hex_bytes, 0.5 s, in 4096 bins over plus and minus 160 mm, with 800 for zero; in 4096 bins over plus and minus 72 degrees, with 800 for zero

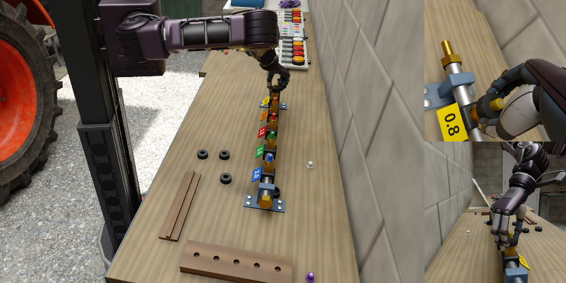R 237 545 1063, 0 100 0, 90 0 44, 29, tips 12 19 104, 20 60 106, 6 61 106, -8 33 55, -18 33 50. Base. Camera 1495, 0 60 80, 100 0 0

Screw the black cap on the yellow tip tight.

80A8007FA7FF7F9A47DB08288437F18027E77FB8017DD7F38018007D77FC8017D9800800800
